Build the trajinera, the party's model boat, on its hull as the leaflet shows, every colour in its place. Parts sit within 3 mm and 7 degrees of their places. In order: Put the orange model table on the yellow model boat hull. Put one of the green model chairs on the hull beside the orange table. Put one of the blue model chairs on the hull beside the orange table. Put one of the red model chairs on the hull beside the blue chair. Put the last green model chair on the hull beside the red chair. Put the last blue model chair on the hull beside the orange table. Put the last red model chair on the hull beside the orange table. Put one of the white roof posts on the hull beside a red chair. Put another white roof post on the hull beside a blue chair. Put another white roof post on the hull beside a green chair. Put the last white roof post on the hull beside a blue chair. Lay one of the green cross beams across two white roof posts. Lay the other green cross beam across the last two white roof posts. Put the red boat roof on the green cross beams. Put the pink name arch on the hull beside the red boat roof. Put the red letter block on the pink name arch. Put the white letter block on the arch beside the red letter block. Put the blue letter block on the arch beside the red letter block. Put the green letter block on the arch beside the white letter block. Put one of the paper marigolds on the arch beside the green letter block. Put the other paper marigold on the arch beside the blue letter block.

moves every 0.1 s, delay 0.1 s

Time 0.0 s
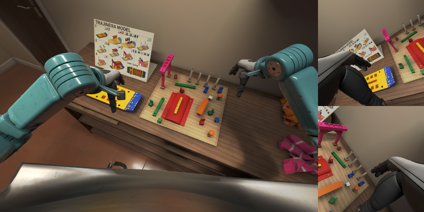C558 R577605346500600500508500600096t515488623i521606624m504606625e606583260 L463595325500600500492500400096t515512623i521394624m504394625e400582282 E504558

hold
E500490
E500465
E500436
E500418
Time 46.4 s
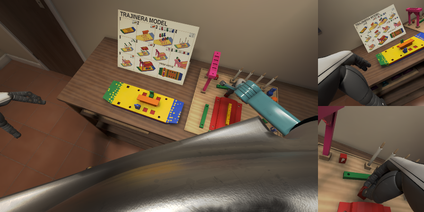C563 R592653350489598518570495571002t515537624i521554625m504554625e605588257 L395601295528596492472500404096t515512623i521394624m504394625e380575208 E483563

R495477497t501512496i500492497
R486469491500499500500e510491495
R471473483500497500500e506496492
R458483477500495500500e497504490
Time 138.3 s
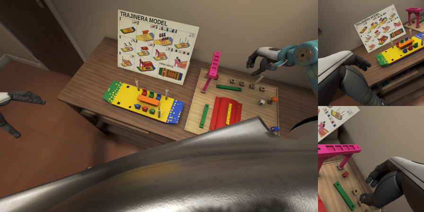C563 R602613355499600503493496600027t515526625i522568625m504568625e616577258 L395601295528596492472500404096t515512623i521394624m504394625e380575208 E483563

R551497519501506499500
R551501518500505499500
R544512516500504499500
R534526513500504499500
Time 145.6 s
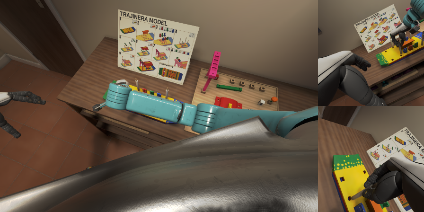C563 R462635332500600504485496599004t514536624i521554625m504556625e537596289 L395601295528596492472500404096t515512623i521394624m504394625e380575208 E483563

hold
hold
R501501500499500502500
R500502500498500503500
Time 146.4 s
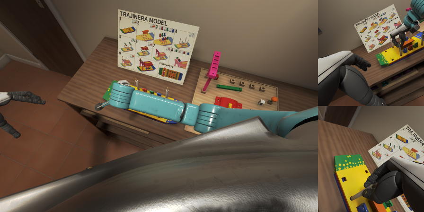C563 R462636332496600502485498599004t514536624i521554625m504556625e539596289 L395601295528596492472500404096t515512623i521394624m504394625e380575208 E483563

hold
R499501501499500501500
R499502501
R499503500
R499504500
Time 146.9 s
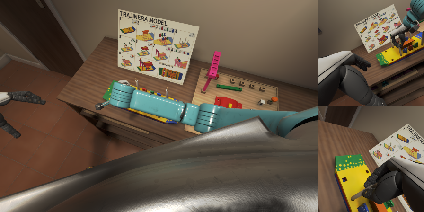C563 R461637333495600501485499599004t514536624i521554625m504556625e539596289 L395601295528596492472500404096t515512623i521394624m504394625e380575208 E483563

R500504500
R500503500
R500502500
hold
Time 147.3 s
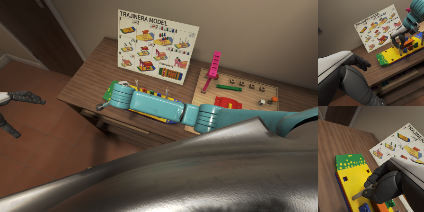C563 R461638333495600501485499599004t514536624i521554625m504556625e539596288 L395601295528596492472500404096t515512623i521394624m504394625e380575208 E483563

hold
R501502499501500500500
R501504499502500500500
R501506500
R500506500
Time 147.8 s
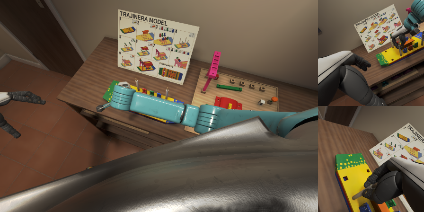C563 R461639332495600502485497599004t514536624i521554625m504556625e539596288 L395601295528596492472500404096t515512623i521394624m504394625e380575208 E483563

R500505500
R500504500
R500503500
hold
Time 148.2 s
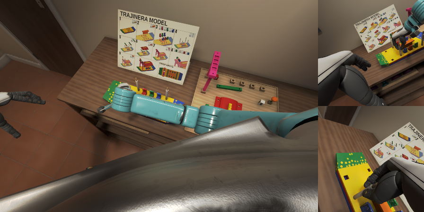C563 R462641332495600503485497599004t514536624i521554625m504556625e539597287 L395601295528596492472500404096t515512623i521394624m504394625e380575208 E483563

hold
Rt500501500i500501500m500500501
Rt500499500i500499500m500499500
Ri500501500m500501500
Rt500499500i500501500m500501499
Rt500498500i500503500m500503500
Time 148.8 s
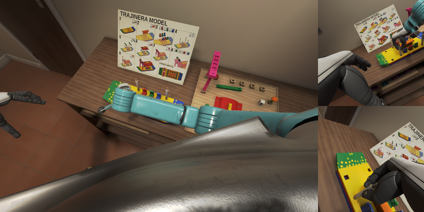C563 R461641332495600503485497599006t514535624i521555625m504557625e539597287 L395601295528596492472500404096t515512623i521394624m504394625e380575208 E483563

Rt500497500i500503500m500503500
Rt500492500i500510500m500509500
Rt501492500i500511500m500510500
hold
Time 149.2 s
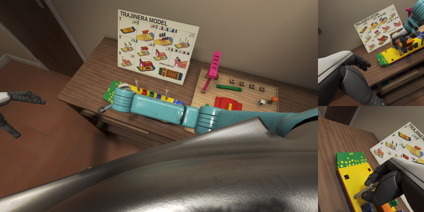C563 R462641332495600502485497599018t514530624i521562625m504563625e539597287 L395601295528596492472500404096t515512623i521394624m504394625e380575208 E483563

hold
hold
Rt500499500i500501500
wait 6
R500499500
hold
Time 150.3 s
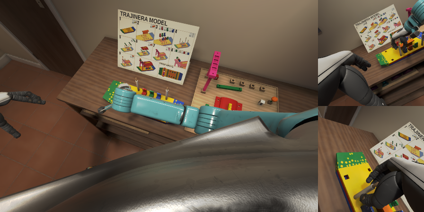C563 R462641332495600502485497599029t515525624i521569625m504569625e539597287 L395601295528596492472500404096t515512623i521394624m504394625e380575208 E483563

R500493500
R500482500
R500473500
R500469500
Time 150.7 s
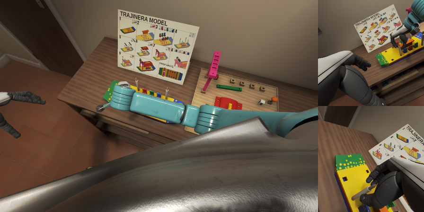C563 R462636332495600503485497599029t515525624i521569625m504569625e539597288 L395601295528596492472500404096t515512623i521394624m504394625e380575208 E483563

R500463500e497493510
R502455501e496490513
R505449503e495489515
R509445505500499500500
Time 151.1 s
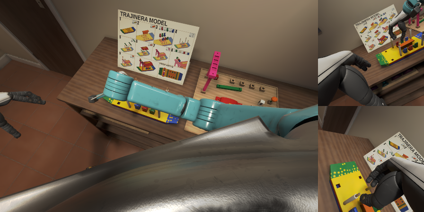C563 R462620333495600503485497599029t515525624i521569625m504569625e538594291 L395601295528596492472500404096t515512623i521394624m504394625e380575208 E483563

R515445507500498499500
R521447510500497499500
R528453514500497499500e510485523
R535459517500496499500e525480531
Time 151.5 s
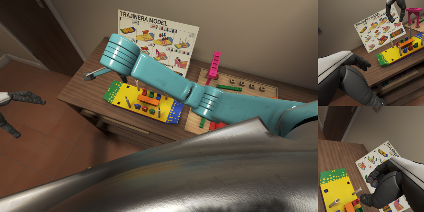C563 R469597336495600503481496598029t515525624i521569625m504569625e537589299 L395601295529596492472500404096t515512623i521394624m504394625e380575208 E483563

R542466520500495499500e539476534
R547474523499495499500e545480526
R550481523499495500500
R551485523500495500500
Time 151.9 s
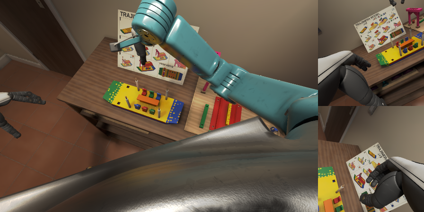C563 R487584344495600502475497597029t515525624i521569625m504569625e552581311 L395601295528596492472500404096t515512623i521394624m504394625e380575208 E483563

R552489522500496499500
R553492521500498499500
R555496519
R556498518500501499500
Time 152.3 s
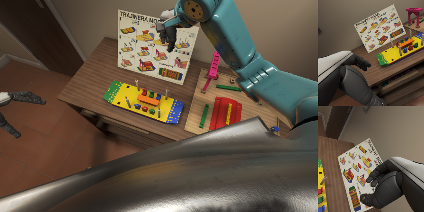C563 R510579353496600502470497595029t515525624i521569625m504569625e570578311 L395601295529596492472500404096t515512623i521394624m504394625e380575208 E483563

R556501516500502499500
R556504515500503499500
R556508513500505499500
R556511511500507499500
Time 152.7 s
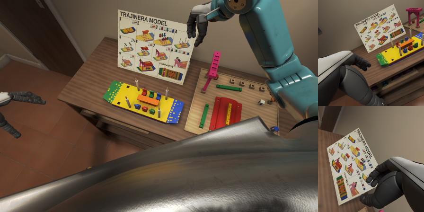C563 R534580360497600502473497596029t515525624i521569625m504569625e589577304 L395601295529596492472500404096t515512623i521394624m504394625e380575208 E483563

R556514508500509499500
R555516507501510499500
R554519505501511499500
R553523503500512499500
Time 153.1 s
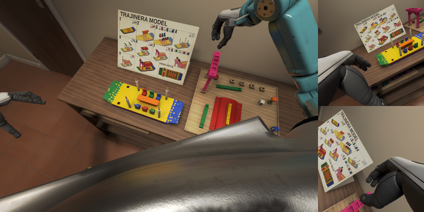C563 R557586363498600503485497599029t515525624i521569625m504569625e603575293 L395601295529596492472500404096t515512623i521394624m504394625e380575208 E483563

R551527502500512499500
R548531502500512499500
R544535501500511499500
R539539501500510499500
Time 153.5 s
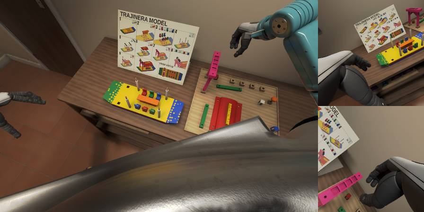C563 R578598364499600503503497600029t515525624i521569625m504569625e611576279 L395601295529596492472500404096t515512623i521394624m504394625e380575208 E483563

R534543501500509499500
R528546501500507499500
R523548500500506499500
R518549500500505500500
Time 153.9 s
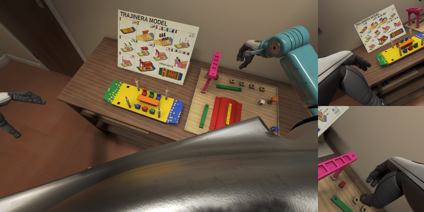C563 R592617364500600503514497599029t515525624i521569625m504569625e611580270 L395601295528596492472500404096t515512623i521394624m504394625e380575208 E483563

R514549501500504500500
R511549500500503499500
R508548500
R505548500501501500500
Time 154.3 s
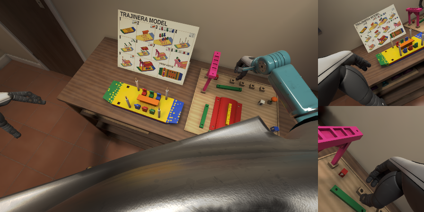C563 R598637364500600502519498598029t515525624i521569625m504569625e606586267 L395601295528596492472500404096t515512623i521394624m504394625e380575208 E483563

R503544500501501500500
R502536500
R501524500
R500511500
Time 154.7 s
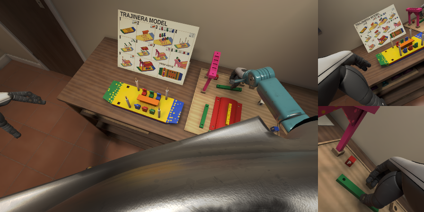C563 R599654364500600503520497598029t515525624i521569625m504569625e600591268 L395601295528596492472500404096t515512623i521394624m504394625e380575208 E483563

hold
R500500500
hold
R500502500
R500511498
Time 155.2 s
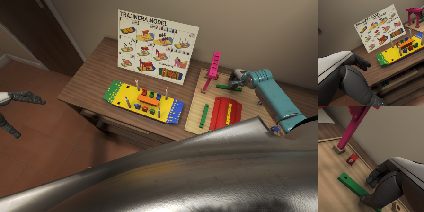C563 R599656364501600503520497598029t515525624i521569625m504569625e599591268 L395601295528596492472500404096t515512623i521394624m504394625e380575208 E483563

R499518497
R499514498
R499505500
R500501500
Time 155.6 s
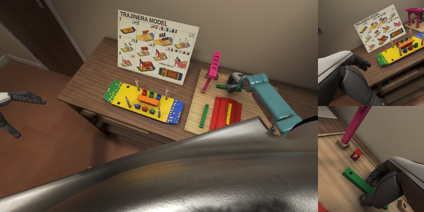C563 R599661363501600503520497598029t515525624i521569625m504568625e597593268 L395601295528596492472500404096t515512623i521394624m504394625e380575208 E483563

Rm500501501
hold
Rt500505500i500496500m500496500
Rm500495500
Rt500505500i500496500m500495500
Rt500505500i500496500m500495500
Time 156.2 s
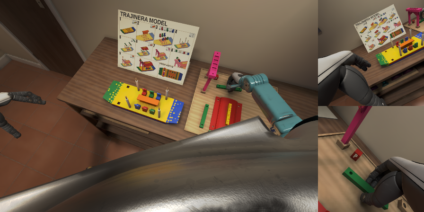C563 R599661363501600503520497598022t515528625i521565625m504565625e597593268 L395601295528596492472500404096t515512623i521394624m504394625e380575209 E483563

Rt500505500i500496500m500495500
Rt500505500i500496500m500495500
Rt500501500i500496500m499500500
hold
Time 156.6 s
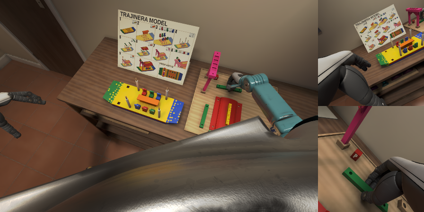C563 R599661363501600503520497598016t515530625i521562625m504560626e597593268 L395601295528596492472500404096t515512623i521394624m504394625e380575209 E483563

Rt501508498i500497499m500497499
Rt501515496i499494498m501495498
Rt502519494i499492497m501494498
Ri499491497
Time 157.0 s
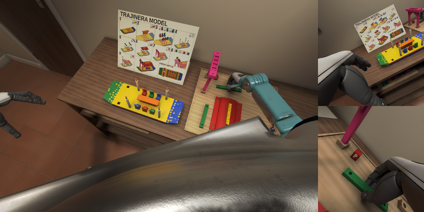C563 R599661363501600503520497598014t515532625i521561625m504560625e597593268 L395601295528596492472500404096t515512623i521394624m504394625e380575209 E483563

R500491500i500490497m500493498
R500475500
R499459500m500493497
R496450499500499500500
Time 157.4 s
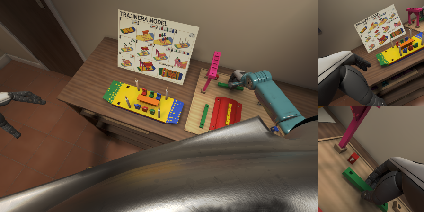C563 R599654363501600503520497598013t515533624i522561626m504560626e599592267 L395601295528596492472500404096t515512623i521394624m504394625e380575208 E483563

R493445497500498500500
R490445496500497500500
R486447494499495500500
R481448492499493500500
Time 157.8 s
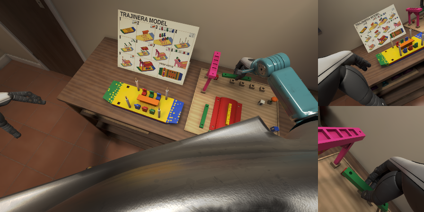C563 R595632362501600504517496598013t515533624i522560626m504560626e606587265 L395601295528596492472500404096t515512623i521394624m504394625e380575208 E483563

R475452490500492501500e516484503
R469457487500490501500e513486504
R462465483499487500500
R456473481499485500500
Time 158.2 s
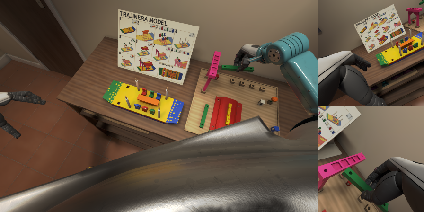C563 R584612357500600504504496600013t515533624i522560626m504560626e612580265 L395601295528596492472500404096t515512623i521394624m504394625e380575208 E483563

R452483480500484500500
R450490480500483501500
R448495482499483501500
R446498484499483500500
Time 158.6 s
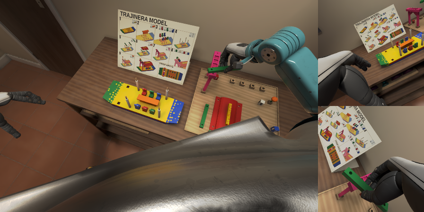C563 R563605348499600503481497598013t515533624i522560626m504560626e612579268 L395601295528596492472500404096t515512623i521394624m504394625e380575208 E483563

R445500487500483500500
R445502489500483501500
R445504491500483501500
R445506493500483501500
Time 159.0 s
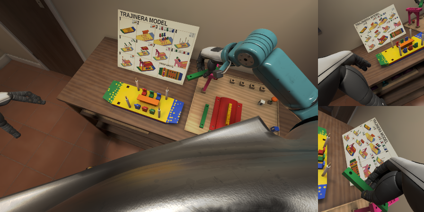C563 R540606343499600503457497590013t515533624i522560626m504560626e607582276 L395601295528596492472500404096t515512623i521394624m504394625e380575208 E483563

R445507495500483501500
R445508497500483501500
R445509499500483500500
R445510500500484500500
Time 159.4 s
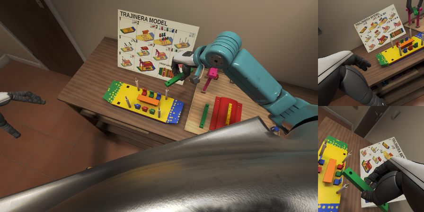C563 R517609342498600502436497577013t515533624i522560626m504560626e593588286 L395601295528596492472500404096t515512623i521394624m504394625e380575208 E483563

R445511501500484501500
R446512502500484501500
R446513503500484501500
R446514504500484501500
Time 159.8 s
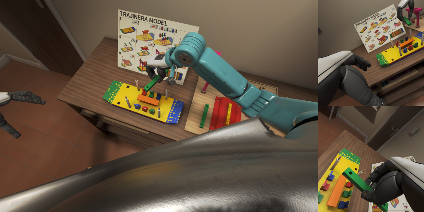C563 R494614342498600502420497560013t515533624i522560626m504560626e577591295 L395601295528596492472500404096t515512623i521394624m504394625e380575208 E483563

R447515505500484500500
R448516505500485500500
R458519504500488501500
R475523503500493501500
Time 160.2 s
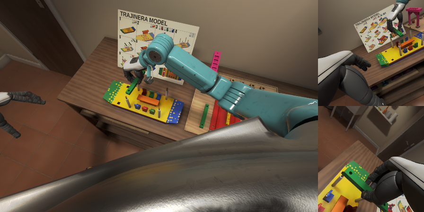C563 R472620345498600501409498540013t515533624i522560626m504560626e559589302 L395601295528596492472500404096t515512623i521394624m504394625e380575208 E483563

R490520501500497501500
R498510501
R500503500
R500500500
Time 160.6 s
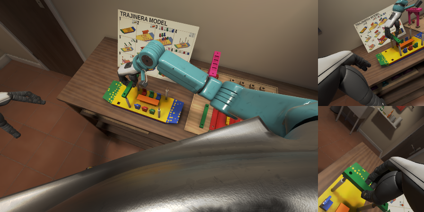C563 R467627345497600501407497536013t515533624i522560626m504560626e553589302 L395601295528596492472500404096t515512623i521394624m504394625e380575208 E483563

hold
hold
R500500501501499501500
R499501501501497502500
R499502500
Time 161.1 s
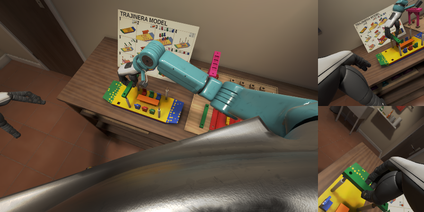C563 R467627345497600501407496536013t515533624i522560626m504560626e553589302 L395601295528596492472500404096t515512623i521394624m504394625e380575208 E483563

R499502500500498501500t501516495i499490496
R500503500
R500504500
R500506500
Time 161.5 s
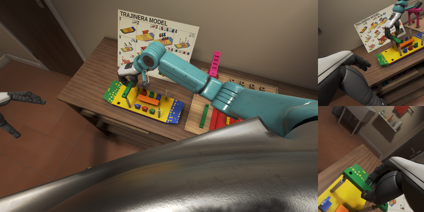C563 R467628345495600502406494533013t515532625i521560625m504560625e554589302 L395601295528596492472500404096t515512623i521394624m504394625e380575208 E483563

R500507500
R500507500
R500507500
R500508500
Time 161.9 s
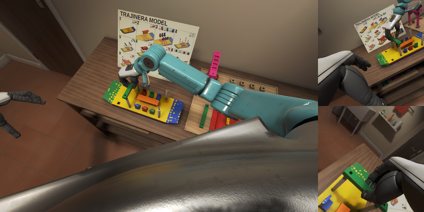C563 R467630345495600502406495533013t515532625i521560625m504560625e553590301 L395601295528596492472500404096t515512623i521394624m504394625e380575208 E483563

R500508500
R500508500
R500507500
R500505500
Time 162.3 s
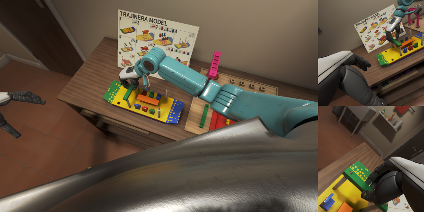C563 R467634345495600502406494533013t515532625i521560625m504560625e553591300 L395601295528596492472500404096t515512623i521394624m504394625e380575208 E483563

hold
hold
Rt500508498i500495499m500497499
Rt500501500i500499500m500499500
Rt500499500i500501500m500501500
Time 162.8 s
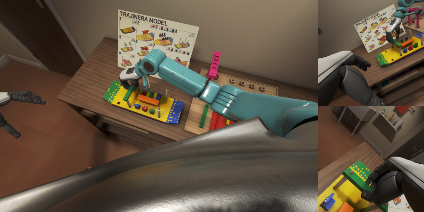C563 R467635345495600502406494533013t515532625i521560625m504560625e553591300 L395601295528596492472500404096t515512623i521394624m504394625e380575208 E483563

Rt500498500i500502500m500502500
Rt500498500i500502500m500503500
R500500500t500498500i500503500m500503500
R500499500t500493500i500508500m500508500
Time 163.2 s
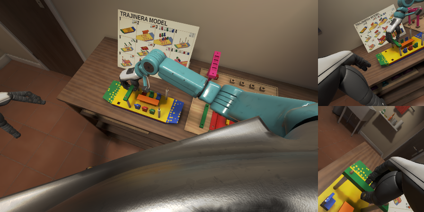C563 R467635345495600502406495533018t515530625i522563625m504562626e553591300 L395601295528596492472500404096t515512623i521394624m504394625e380575208 E483563

Rm500508500
hold
hold
hold
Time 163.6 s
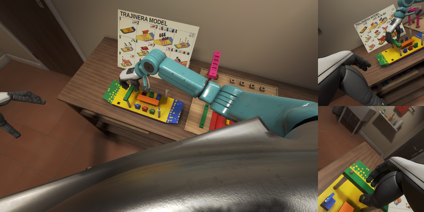C563 R467635345495600502406494533032t515523625i522570625m504570626e553591300 L395601295528596492472500404096t515512623i521394624m504394625e380575208 E483563

hold
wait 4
R501492500
R502478500500499500500
R512474497500496500500
